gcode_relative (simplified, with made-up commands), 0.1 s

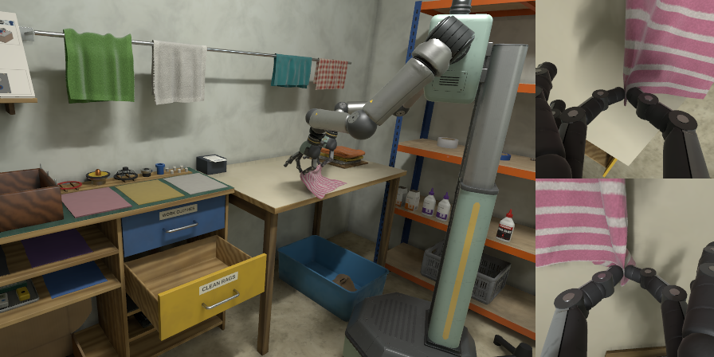R 561 -264 841, 23 4 -97, 97 -6 22, 0, tips 0 -11 145, 23 88 141, 0 7 146, -23 84 142. L 571 -1 860, 30 -13 -95, -95 6 -31, 0, tips 0 11 144, 23 -78 145, 0 -7 145, -23 -78 145. Base. Camera 84 1497 1286, 39 -88 -29, -91 -42 6

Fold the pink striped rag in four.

T1 G91 G1 X8.5 Y-0.2 Z-7.9 A0.3 B1.0 C0.0 S0.0
T2 G91 G1 X8.4 Y-0.8 Z-5.0 A0.0 B1.0 C0.0 S0.0
